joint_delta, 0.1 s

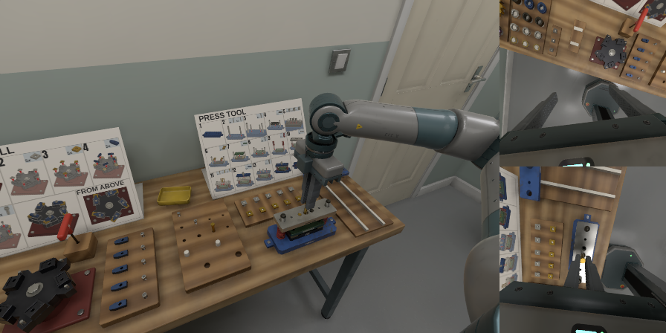R joints 88 67 -83 124 -88 94 -32, 480 -357 958, 0 0 -100, -100 2 0, 12. L joints 113 76 -81 128 -65 111 -99, 391 402 1125, 0 0 -100, 41 -91 0, 128. Torso joints 681. Base. Camera 134 -34 1420, 73 -31 -61, -39 -92 0

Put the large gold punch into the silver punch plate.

R495500494500492491499488 L499500500500499500500500 B500500500
